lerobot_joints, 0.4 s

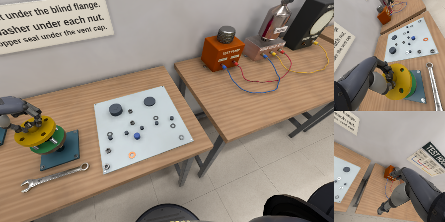R joints 132 59 -86 101 -86 98 -138, 480 -291 509, 0 0 -100, 100 0 0, 96, tips 15 -12 123, 21 106 124, 4 106 125, -13 107 122, -28 104 102. L joints 81 86 -86 106 110 -55 -38, 464 376 175, 0 0 -100, -63 77 0, 20, tips 14 -27 124, 24 -63 125, 6 -62 125, -10 -43 56, -22 -42 51. Torso joints 745. Camera 125 -12 603, 60 -10 -79, -17 -99 0
{"right_j1.pos": 131.8, "right_j2.pos": 59.2, "right_j3.pos": -85.8, "right_j4.pos": 101.0, "right_j5.pos": -85.9, "right_j6.pos": 97.8, "right_j7.pos": -137.8, "right_grip.pos": 100, "right_thumb_x.pos": 14.9, "right_thumb_y.pos": -12.0, "right_thumb_z.pos": 123.1, "right_index_x.pos": 21.1, "right_index_y.pos": 105.6, "right_index_z.pos": 124.2, "right_middle_x.pos": 3.9, "right_middle_y.pos": 106.3, "right_middle_z.pos": 125.3, "right_ring_x.pos": -12.5, "right_ring_y.pos": 106.7, "right_ring_z.pos": 121.6, "right_little_x.pos": -28.1, "right_little_y.pos": 104.4, "right_little_z.pos": 102.2, "left_j1.pos": 81.4, "left_j2.pos": 86.2, "left_j3.pos": -85.8, "left_j4.pos": 106.2, "left_j5.pos": 110.1, "left_j6.pos": -55.2, "left_j7.pos": -38.2, "left_grip.pos": 21, "left_thumb_x.pos": 14.5, "left_thumb_y.pos": -27.4, "left_thumb_z.pos": 124.2, "left_index_x.pos": 23.6, "left_index_y.pos": -62.6, "left_index_z.pos": 125.3, "left_middle_x.pos": 6.2, "left_middle_y.pos": -61.7, "left_middle_z.pos": 125.1, "left_ring_x.pos": -9.7, "left_ring_y.pos": -42.7, "left_ring_z.pos": 55.8, "left_little_x.pos": -21.9, "left_little_y.pos": -41.8, "left_little_z.pos": 50.5, "t1.pos": 745.0}

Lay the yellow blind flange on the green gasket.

{"right_j1.pos": 131.9, "right_j2.pos": 59.5, "right_j3.pos": -85.7, "right_j4.pos": 101.2, "right_j5.pos": -85.9, "right_j6.pos": 97.8, "right_j7.pos": -137.9, "right_grip.pos": 100, "right_thumb_x.pos": 14.9, "right_thumb_y.pos": -12.0, "right_thumb_z.pos": 123.1, "right_index_x.pos": 21.1, "right_index_y.pos": 105.6, "right_index_z.pos": 124.3, "right_middle_x.pos": 3.9, "right_middle_y.pos": 106.3, "right_middle_z.pos": 125.3, "right_ring_x.pos": -12.6, "right_ring_y.pos": 106.7, "right_ring_z.pos": 121.6, "right_little_x.pos": -28.2, "right_little_y.pos": 104.3, "right_little_z.pos": 102.2, "left_j1.pos": 80.5, "left_j2.pos": 87.2, "left_j3.pos": -86.1, "left_j4.pos": 107.5, "left_j5.pos": 109.7, "left_j6.pos": -52.2, "left_j7.pos": -37.5, "left_grip.pos": 5, "left_thumb_x.pos": 17.9, "left_thumb_y.pos": -55.1, "left_thumb_z.pos": 114.1, "left_index_x.pos": 21.2, "left_index_y.pos": -47.8, "left_index_z.pos": 119.5, "left_middle_x.pos": 5.2, "left_middle_y.pos": -50.5, "left_middle_z.pos": 119.2, "left_ring_x.pos": -10.2, "left_ring_y.pos": -42.1, "left_ring_z.pos": 56.3, "left_little_x.pos": -21.5, "left_little_y.pos": -41.8, "left_little_z.pos": 50.5, "t1.pos": 745.3}
